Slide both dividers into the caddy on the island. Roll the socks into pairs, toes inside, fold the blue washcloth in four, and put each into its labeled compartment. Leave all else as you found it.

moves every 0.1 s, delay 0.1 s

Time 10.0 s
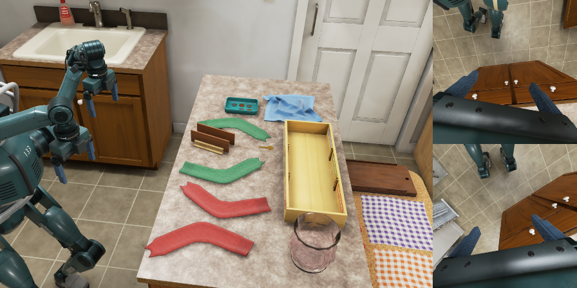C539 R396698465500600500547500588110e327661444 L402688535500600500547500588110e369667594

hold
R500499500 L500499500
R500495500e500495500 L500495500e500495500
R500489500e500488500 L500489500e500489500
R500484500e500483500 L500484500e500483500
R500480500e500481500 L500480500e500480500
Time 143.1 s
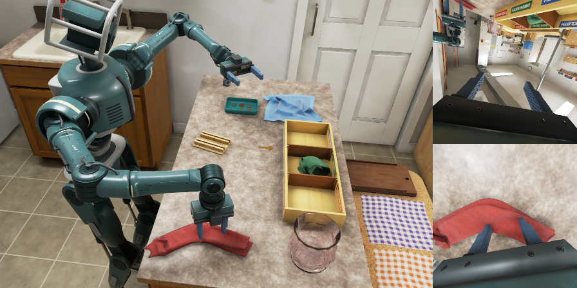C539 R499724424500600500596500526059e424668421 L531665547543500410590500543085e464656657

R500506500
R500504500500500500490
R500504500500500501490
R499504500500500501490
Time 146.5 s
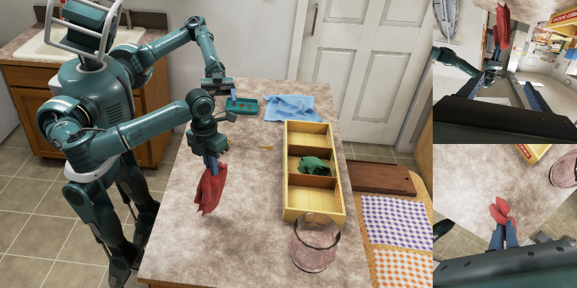C539 R499680443515599492571484432007e423646426 L503665509505500400600500505085e482652635

R500477520501533494500
R500477520502533493500
R500477520503533492500e503481515
R500477520504532491500
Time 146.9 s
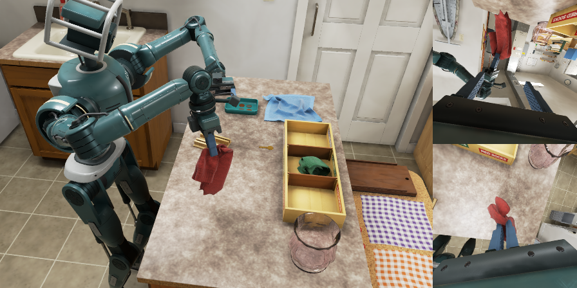C539 R499669452519597484524479405007e425640431 L504665509505500400600500505085e482652635

R500476520505532490500
R501476520506532489500
R501477521506531489500
R501477521506531488500
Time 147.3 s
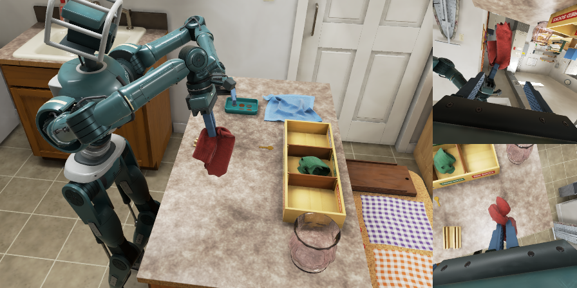C539 R500658461525595480475486404007e425633437 L504664509505500400600500505085e482652635

R500476520506531488500
R500477520506531488500
R500477520506530488500
R501477520507530488500
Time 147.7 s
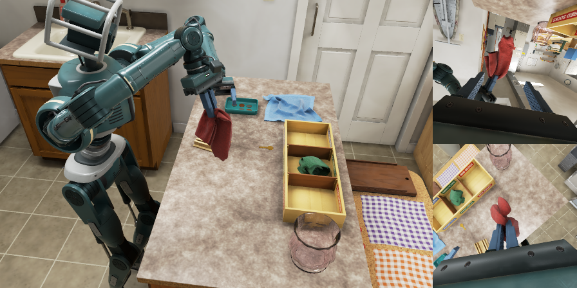C539 R500648470531592475434502425007e426626444 L503665509505500400600500505085e482652635

R501476519507531488500
R500477519506531488500e497479528
R499478519505530489500e494477531
R499481516505525490500e496483527
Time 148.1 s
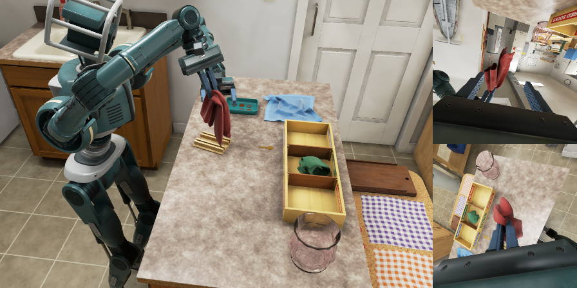C539 R500638478535588469410522462007e426619454 L504665509505500400600500505085e482652635

R500486511504518493500
R500493505502510496500
hold
hold
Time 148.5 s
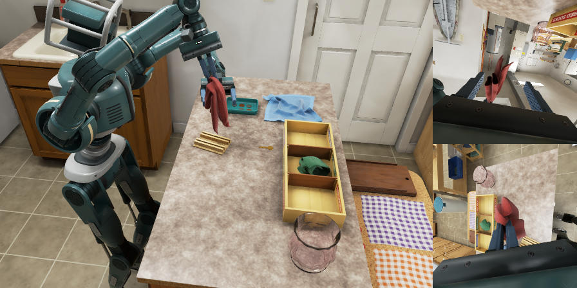C539 R500632483534587464406533490007e425614463 L504665509505500400600500505085e482652635

hold
hold
hold
hold
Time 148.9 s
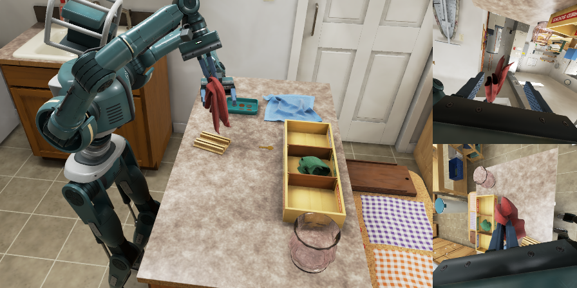C539 R500632483535586464406533490007e425614463 L504665509505500400600500505085e482652635

hold
hold
hold
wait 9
R494499500 L499500489500501500490
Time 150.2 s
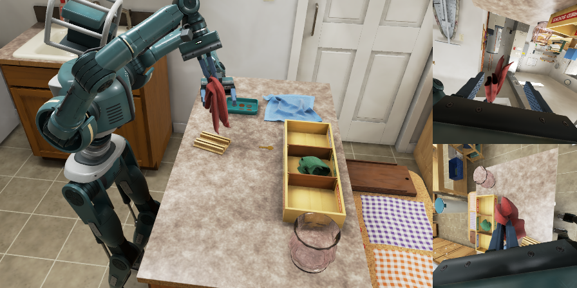C539 R500632483535586464406533490007e425614463 L504665509505500400600500505085e482652635

R489499500 L498500478500502500500
R492499499 L498500468500503500500
L498500463500503500500
L498500460500504500500
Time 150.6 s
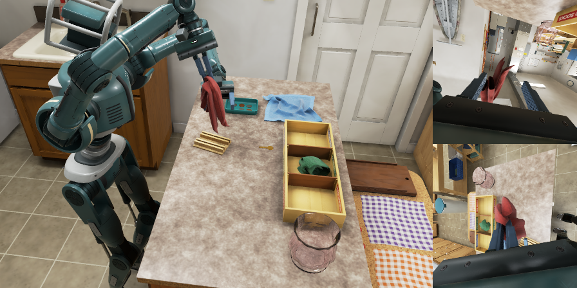C539 R497632483535586464406533490007e423613461 L503664501502500400600500502075e486653628

L498500462500504500500
R499500500 L498500468500503500500
L498500475
L499500487500501500500
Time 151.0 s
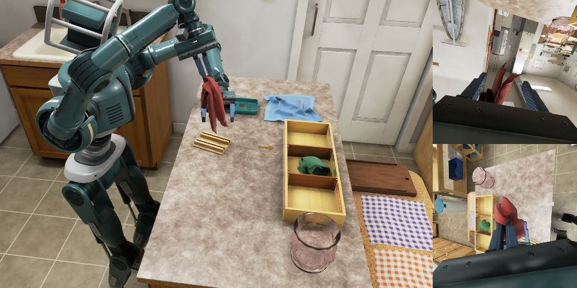C539 R497632483535586464406533490007e423613461 L502665485497500400600500497075e491652613

L500500496
hold
L501500501500500500460
L501500501500500500460
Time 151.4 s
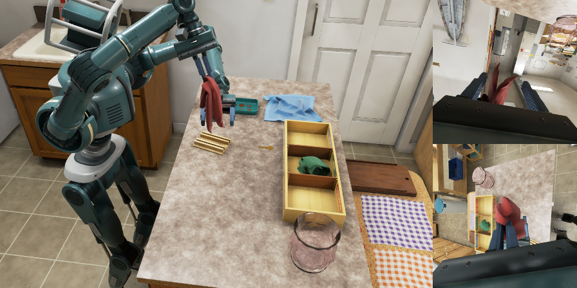C539 R497632484535586464406533490007e423613461 L502665481496500400600500496075e492652609

L500500500500499500460
L500500500500499500460
L500500500500500500460
L500499500500500500460
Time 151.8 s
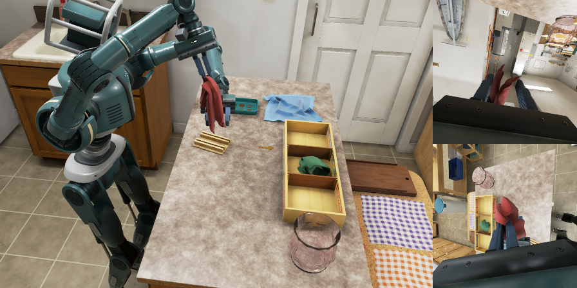C539 R497632483535586464406533490007e423613461 L502665481497500400600500497043e492653609

L500500500500500500466
hold
hold
hold
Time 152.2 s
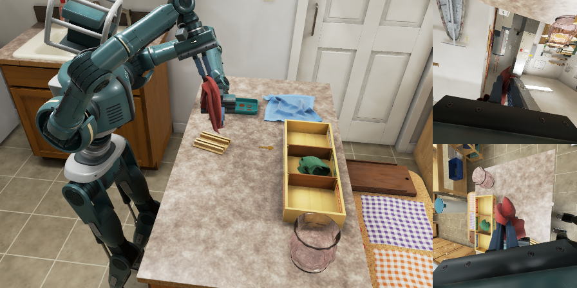C539 R497632483535586464406533490007e423613461 L502665481497500400600500497007e492653609

hold
hold
hold
hold
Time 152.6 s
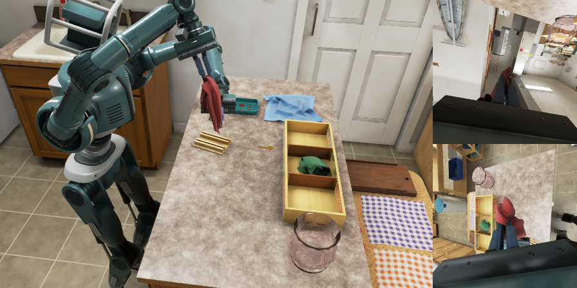C539 R497632483535586464406533490007e423613461 L502665481497500400600500497004e492653609

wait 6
L500500500500500501500
R498500500 L500500500500500507500
R495501500501500500500 L500500500501499515500
R490502500502500500500 L500500500502498526500e497490499
R487503499503500500500 L500501500502497536500
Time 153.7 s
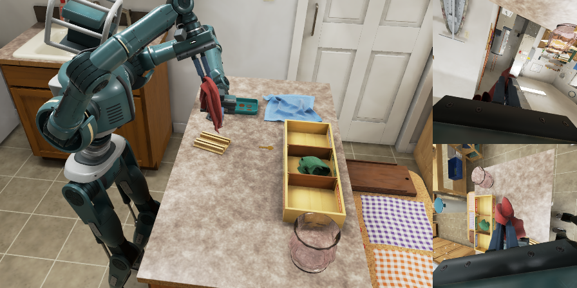C539 R495632483535587464406533490007e423613460 L502665481497501400599516497004e491652609

R486506499503501500500 L500500500502496543500
R486508500503501500500 L500501500502496547500
R487510500503500500500 L501501500501495548500
R488512500504500500500 L501501500500494548500e500501501
